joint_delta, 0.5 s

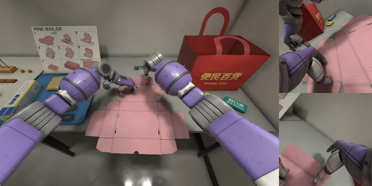R joints 84 7 -46 59 14 -59 36, 721 -46 827, 16 0 -99, 99 5 16, 67, tips 21 -7 125, 16 105 124, 6 44 75, -10 40 69. L joints 81 23 -52 66 75 -64 -46, 600 66 777, 0 0 -100, -34 94 0, 46, tips 16 -16 124, 21 -77 125, 4 -77 125, -12 -77 122. Torso joints 388. Base. Head 0 49. Camera 176 0 1265, 66 0 -75, 0 -100 0

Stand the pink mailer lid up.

R467580519607588472421487t494510500i499489501m500500499r500500497 L491497500486503509483482t500485498i500510499m500506499r500505500 B500500500
